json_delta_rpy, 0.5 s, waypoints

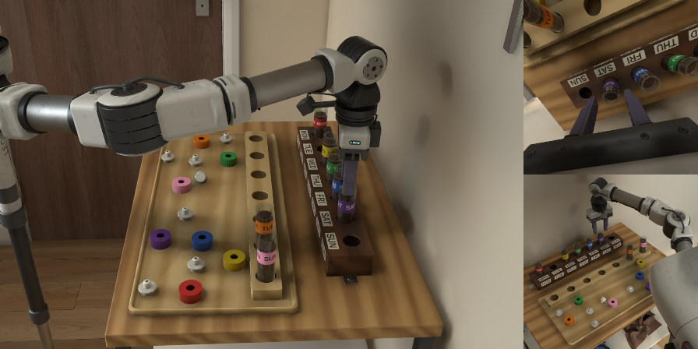R 875 113 129, 0 0 -100, -16 99 0, 44. Base. Camera 939 -804 696, -20 83 -53, 97 25 2

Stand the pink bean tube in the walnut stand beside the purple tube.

{"arm": {"position": {"x": -44.7, "y": -77.9, "z": 47.1}, "rotation": {"roll": 0.0, "pitch": 0.0, "yaw": -0.5}}}
